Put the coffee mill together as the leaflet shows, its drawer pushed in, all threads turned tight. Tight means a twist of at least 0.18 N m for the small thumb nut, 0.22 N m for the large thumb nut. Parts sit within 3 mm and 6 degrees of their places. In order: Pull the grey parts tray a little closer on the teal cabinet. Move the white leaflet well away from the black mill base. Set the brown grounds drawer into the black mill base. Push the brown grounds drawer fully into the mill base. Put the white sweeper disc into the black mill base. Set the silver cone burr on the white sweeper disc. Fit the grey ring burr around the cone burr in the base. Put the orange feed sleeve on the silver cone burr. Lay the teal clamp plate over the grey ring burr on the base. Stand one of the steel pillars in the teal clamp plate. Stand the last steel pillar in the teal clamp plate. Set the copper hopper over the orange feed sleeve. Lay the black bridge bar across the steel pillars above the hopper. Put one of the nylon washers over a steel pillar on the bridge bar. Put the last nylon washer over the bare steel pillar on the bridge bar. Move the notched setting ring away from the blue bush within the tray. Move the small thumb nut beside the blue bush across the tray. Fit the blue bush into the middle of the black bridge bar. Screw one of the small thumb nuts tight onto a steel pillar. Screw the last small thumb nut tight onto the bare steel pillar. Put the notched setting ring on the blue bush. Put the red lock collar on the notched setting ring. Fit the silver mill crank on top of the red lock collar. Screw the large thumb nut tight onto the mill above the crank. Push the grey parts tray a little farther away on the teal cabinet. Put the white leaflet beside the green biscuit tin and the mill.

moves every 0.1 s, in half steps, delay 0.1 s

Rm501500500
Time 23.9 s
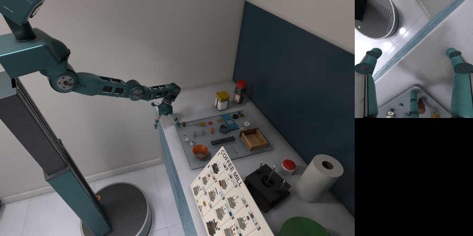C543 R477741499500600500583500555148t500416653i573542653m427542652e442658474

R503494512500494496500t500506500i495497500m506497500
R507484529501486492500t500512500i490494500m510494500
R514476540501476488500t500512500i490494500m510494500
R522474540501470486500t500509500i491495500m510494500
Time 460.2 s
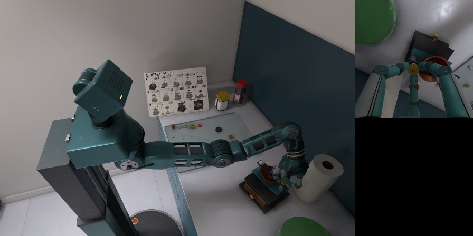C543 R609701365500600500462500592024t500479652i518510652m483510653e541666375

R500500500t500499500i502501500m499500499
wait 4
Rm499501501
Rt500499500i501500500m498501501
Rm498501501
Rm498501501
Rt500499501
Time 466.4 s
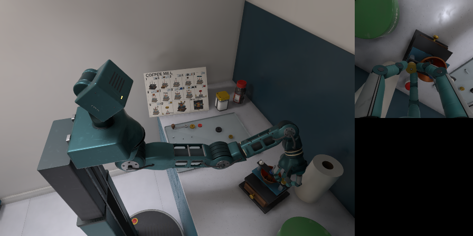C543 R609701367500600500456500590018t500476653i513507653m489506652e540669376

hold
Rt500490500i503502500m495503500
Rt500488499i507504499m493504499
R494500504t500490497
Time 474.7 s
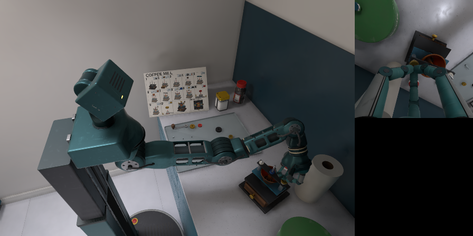C543 R609695365500600500460500592000t500490649i507504648m493504648e541663375

hold
hold
hold
R498500500
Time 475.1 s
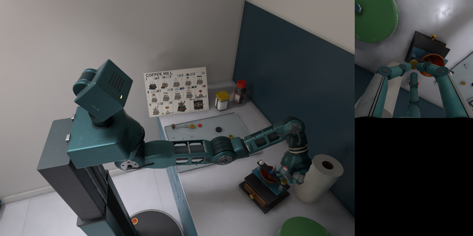C543 R609695365500600500460500592015t500484653i514508652m486508652e541662375

R494486506500494500500t500495499i505503500m495503500
R493466518500482500500t500491499i508504500m492504500
R489452532500472502500t500492500
R483448545500466502500
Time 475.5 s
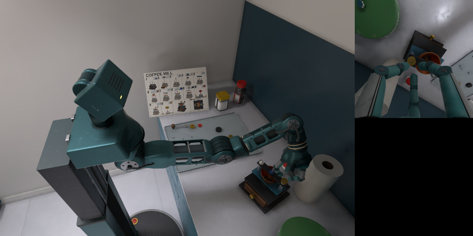C543 R608690368500600500452500588027t500478652i519511652m481511652e541662376

R480460559500464502500
R476480571500464502500
R473500581500462502500
R473518587500462500500
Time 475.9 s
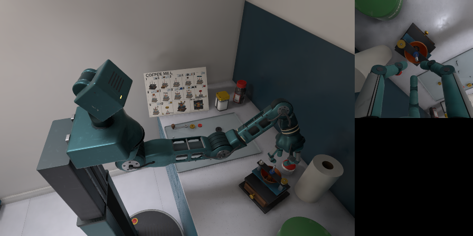C543 R603683381498600500430499572033t500475653i522512652m478513652e540663382

R471532591500464500500
R469540593500464502500
R469546595502464502500
R471550593502464500500
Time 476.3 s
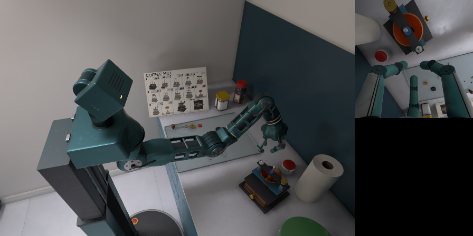C543 R597690401498600499413499549033t500475653i522512652m478513652e535673393

R471552591502464500500
R471554591502466500500
R471554589502466500500
R471554589502466500500
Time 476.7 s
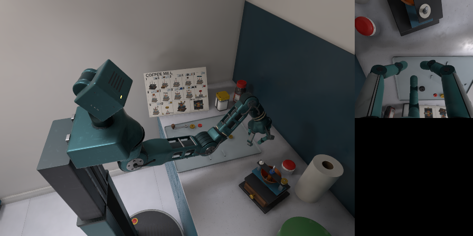C543 R590702422498600499403499524033t500475653i522512652m478513652e528683401

R471556589502468498500
R471558589500468498500
R471558587500468500500
R471560587502468500500
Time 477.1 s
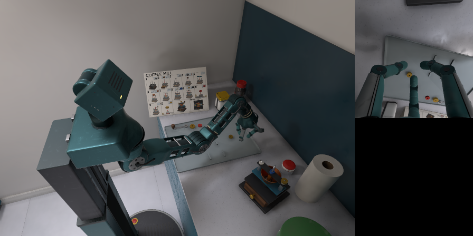C543 R584714441499600499400499499033t500475653i522512652m478513652e521689409

R473564585502468500500
R475566581502468500500
R478564567502474498500
R486558547502482498500
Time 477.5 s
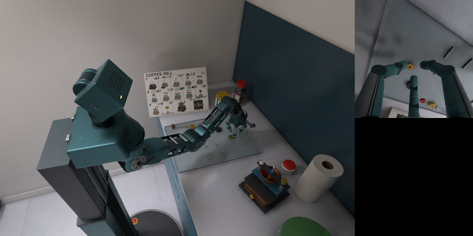C543 R578728459499600499403499475033t500475653i522512652m478513652e515692415

R491542526502488500500
R496518510
R500504502
hold
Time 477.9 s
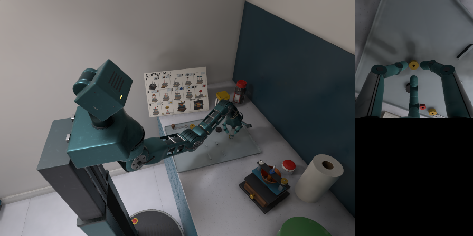C543 R576736464499600499405499468033t500475653i522512652m478513652e512693416

hold
hold
R502506498502500498500
R502512498
R502516498
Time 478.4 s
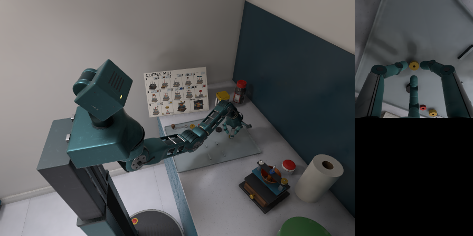C543 R577736464500600500405500468033t500475653i522512652m478513652e512694416

R500520500
R500522500
R500518500
R500510500
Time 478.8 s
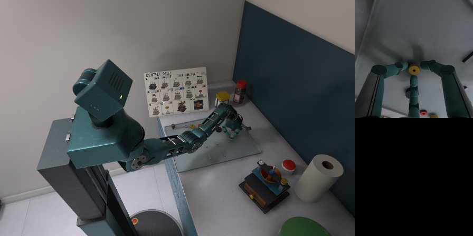C543 R577741464500600500405500468033t500475653i522512652m478513652e512695415

hold
hold
Rt500503500i498499500m502499500
Rt500505500i496498500m504498500
Rt500506500
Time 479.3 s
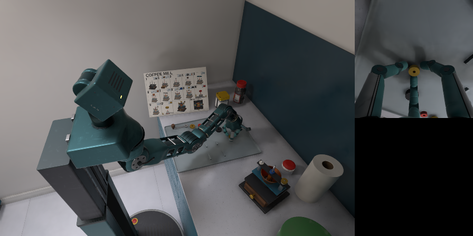C543 R577741464500600500405500468031t500476653i521512652m479512652e511696415

Rt500505500i496498500m504498500
Rt500505500i496498500m504498500
Rt500505500i496498500m504498500
Rt500503499i497498499m503498499
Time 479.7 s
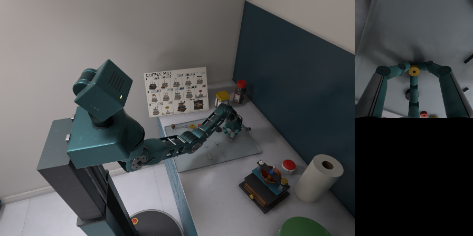C543 R577741464500600500405500468022t500482653i517510653m482510653e511696415

Rt500509495i489494494m511494494
Rt500514492i482490489m518489489
Rt500516491i480489487m520488487
Ri481489488m520489488
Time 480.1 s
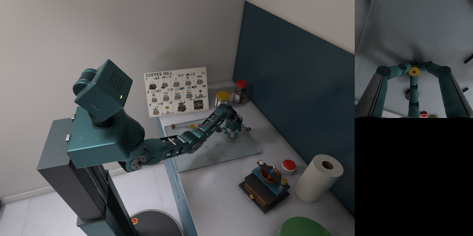C543 R577742464500600500405500468019t500483652i516509652m484509652e511696415

Ri481489489
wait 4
R500498500
R500486500
R498474500
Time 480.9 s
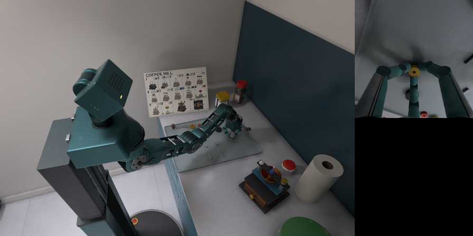C543 R577741464500600500405500468019t500484652i516509652m484509652e511696415

R484462501500498500500
R464458501500494500500
R440464504500492500500
R424474505500490500500
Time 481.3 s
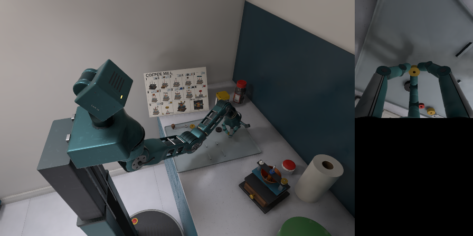C543 R573734464501600501406501467019t500484652i516509652m484509652e510697416

R430484504498490502500
R448490502498492502500
R472496501
hold
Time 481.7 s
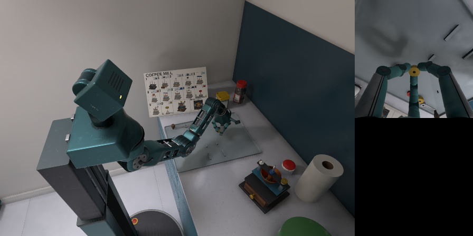C543 R559730465501600501408501460019t500484652i516509652m484509652e503704416

hold
hold
R500498500
R500492500e500492500
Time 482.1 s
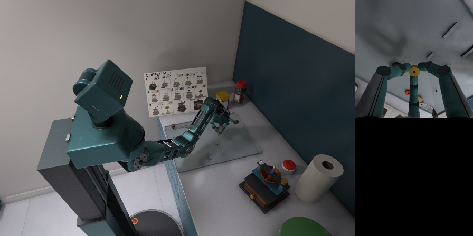C543 R558730465500600500408500460019t500484652i516509652m484509652e502704416

R500482500e500482500
R500470500e500470500
R500458500e500462500
R500448500e502456502
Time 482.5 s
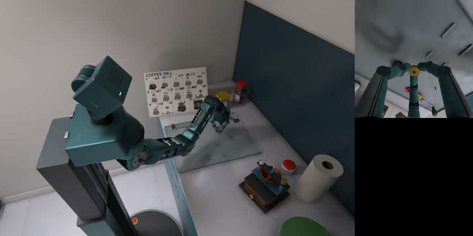C543 R558726465500600500408500460019t500484652i516509652m484509652e503701416

R500450500e502456502
R500458500e500460500
R500462500e500462500
R500464500e500464500
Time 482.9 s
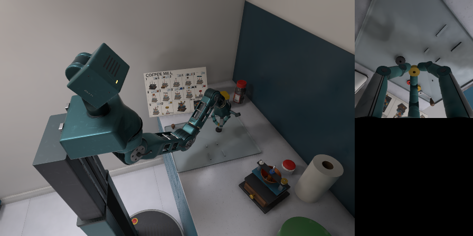C543 R558715465500600500408500460019t500484652i516509652m484509652e503691416

R500464500e500464500
R500464500e498464498
R500462498e498462498
R500460498e498460498
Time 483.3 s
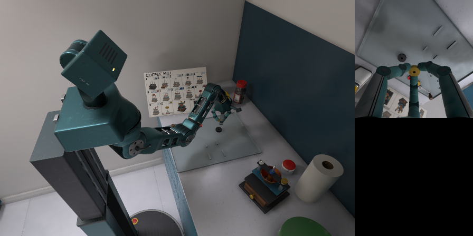C543 R558707465500600500408500460019t500484652i516509652m484509652e503683416

R500456500e500458500
R500460500e500460500
R500460500e500460500
R500460500e498460500
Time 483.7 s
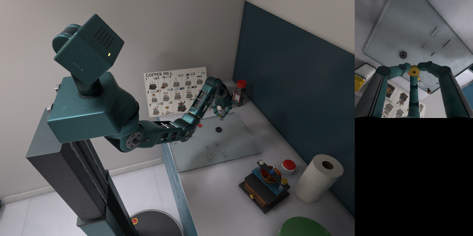C543 R558698465500600500408500460019t500484652i516509652m484509652e503674416

R500460500e500460500
R498464500e498464498
R498474500e496468496
R500488500
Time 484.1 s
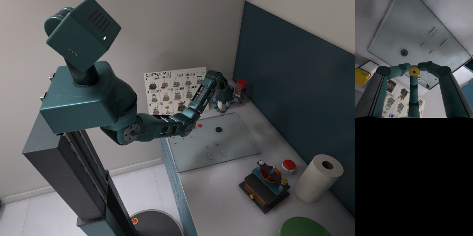C543 R558690465500600500408500460019t500484652i516509652m484509652e503665416

hold
hold
hold
hold
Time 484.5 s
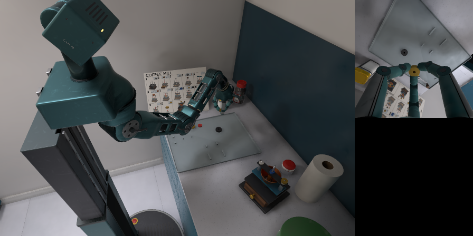C543 R558689465500600500408500460019t500484652i516509652m484509652e503663416

hold
B500500495
B500500484
B500500469
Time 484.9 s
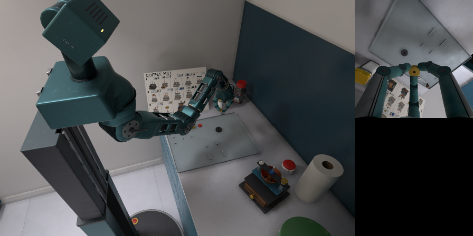C543 R559689464500600500408500461019t500484652i516509652m484509652e503663416

R502498496 B500500455
B500500443
R504500496 B500500435
B500500430
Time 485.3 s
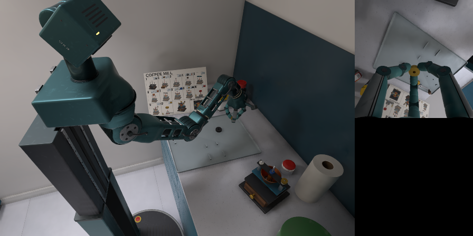C543 R573689445500600500403500475019t500484652i516509652m484509652e509663407

R500498498 B500500427
B500500428
B500500432
B500500439
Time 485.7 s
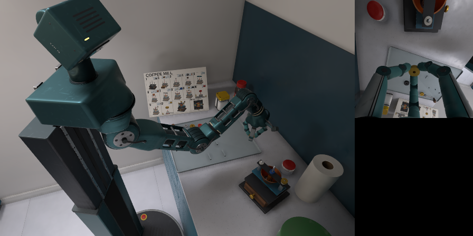C543 R588688413500600500400500496019t500484652i516509652m484509652e517663390

B500500449
B500500461
R499500503 B500500475
R499500505 B500500489
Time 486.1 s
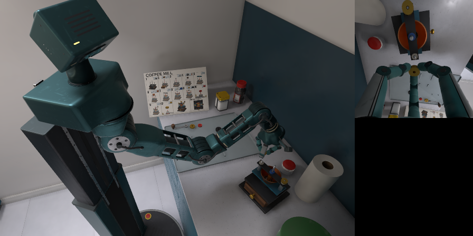C543 R593688391500600500401500511019t500484652i516509652m484509652e521663377

hold
hold
hold
R500498500
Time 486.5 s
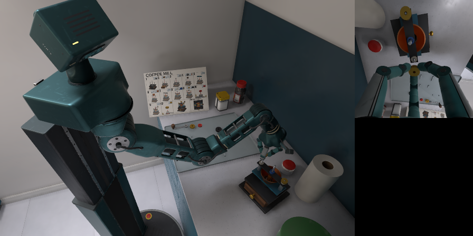C543 R593689390500600500401500512019t500484652i516509652m484509652e521663375

hold
hold
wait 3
Rt500514493i481490489m520489488
hold
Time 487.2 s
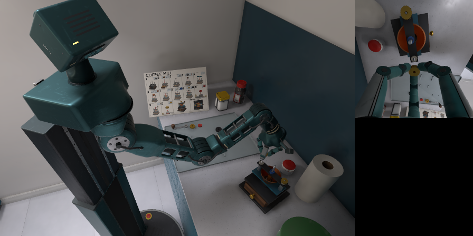C543 R593688391500600500401500511019t500484652i516509652m484509652e521663376

hold
R500518500
R502536499
R502538499
R499530498
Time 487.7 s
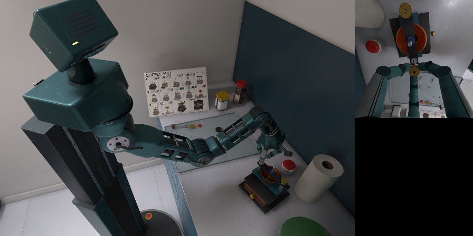C543 R594693390500600500401500511019t500484652i516509652m484509652e520665375

R499522498
R500516500
R500514500
R500514500
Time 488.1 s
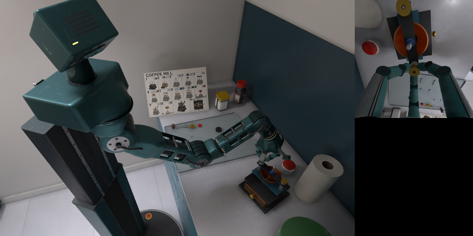C543 R594698390500600500401500512019t500484652i516509652m484509652e518667375

R500514500
R500514500
hold
hold
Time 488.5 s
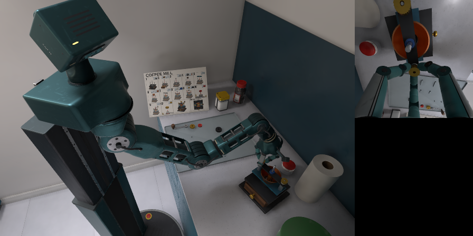C543 R594701390500600500401500511019t500484652i516509652m484509652e517668374

hold
hold
R500502500500534500500
R500502500500568500500
R500502500500580500500
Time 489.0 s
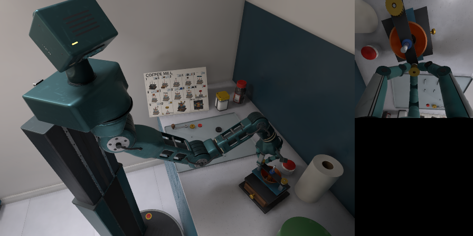C543 R594701390500600500404500528019t500483652i516509652m484509652e518667375

R500502500500574500500
R500502500500546500500
hold
R500502500498502501500
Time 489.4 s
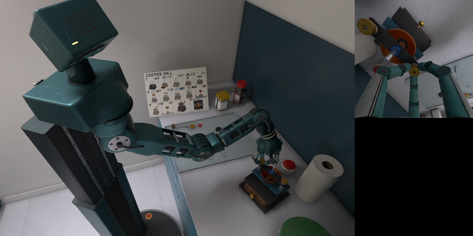C543 R594701390501600500425500566019t500484652i516509652m484509652e520662379

hold
R500502500500500500500
hold
hold
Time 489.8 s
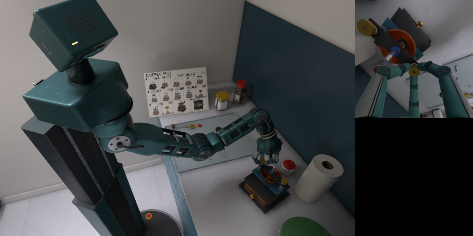C543 R594701390501600500426501567019t500483652i516509652m484509652e521662380

Rt500511495i485492492m515492492
Rt500504499i495497498m505497498
R501502502501496502500t500499500i501500500m499500500
R501502502500492500500t500499500
R500504500500470500500t500498500i501501500m499501500
R500502500500444500500t500498500i502501500m498501500
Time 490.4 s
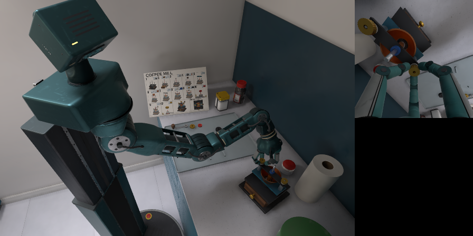C543 R594701390501600500422501563023t500481652i518510652m482510652e520662380

R502500499500432500500t500496500i503502500m496502500
R498498501500436500500t500497499
R482500516500462500500t500497500m499501500
R469500529500488500500t500498500m499500500
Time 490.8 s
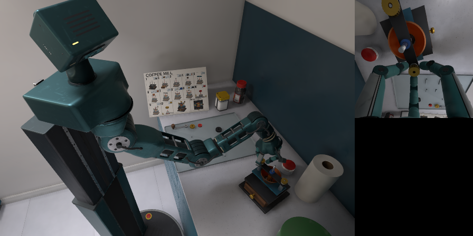C543 R593701391500600500402500522030t500478652i520512652m479512652e518667376

R477500519
R493502500
R498502485t500507498
R498500478t500507497
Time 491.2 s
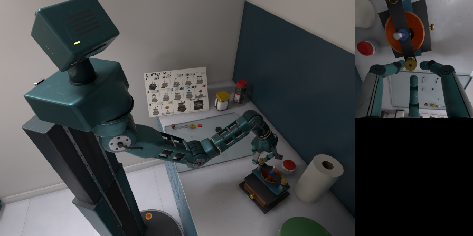C543 R590701394501600500402501520035t500471654i521512652m479512652e515669377

R492502472t500508497
R487502472t500509497
R483500480t500510497
R482500486t500511497
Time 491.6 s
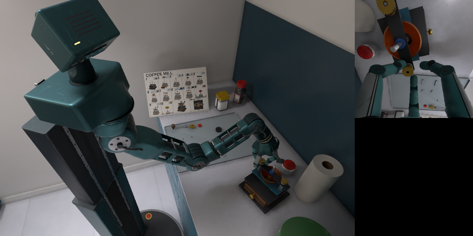C543 R590701389501600500402501520034t500472653i521512652m479512652e514670375

R500500481t500510497
R523500476t500509497
R528498487t500501499
R518500503t500495501
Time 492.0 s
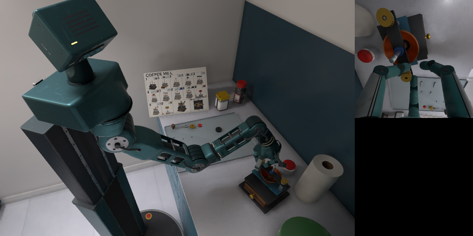C543 R591701385500600500402500520029t500482650i521512652m477513653e515670372

R520500509t500494502
R525500510t500495502m503498499
R530502507m506497499
R529500501m508495498
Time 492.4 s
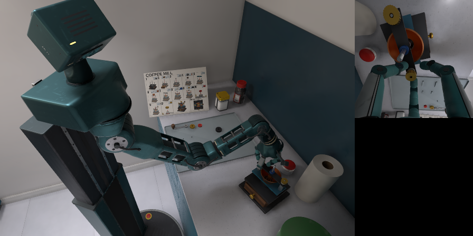C543 R594701387500600500402500519036t500476652i521512652m473516654e517668373

R524500492m510494497
R519498493m511494497
R515498512m511494496
R509500532500500500500m511494496
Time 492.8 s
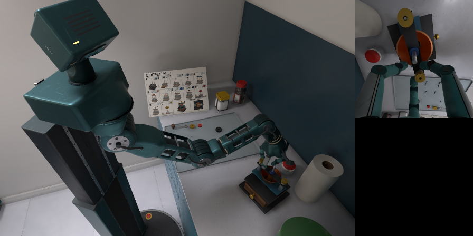C543 R599701388500600500402500520034t500476652i521512652m476514653e520664374

R499500529
R488500515i501500500m498501501
R481500512m495503502
R477500517
